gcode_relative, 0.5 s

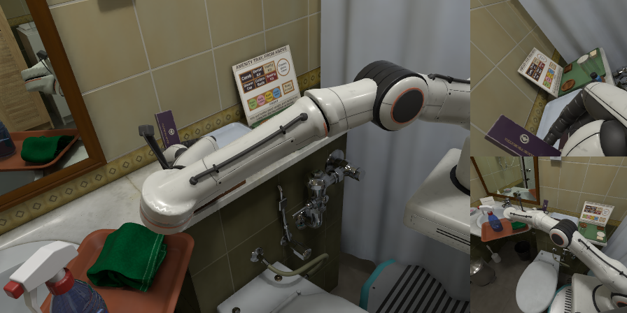R 612 490 134, 94 -14 -31, -18 -98 -10, 19, tips 21 39 176, 21 94 178, 9 64 89, -14 61 80, -32 60 72. Base. Camera -34 878 577, 63 -55 -55, -71 -69 -12

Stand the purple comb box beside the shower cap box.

G91 G1 X-4.6 Y2.8 Z-2.1 A-1.3 B-2.1 C0.0 S3.7
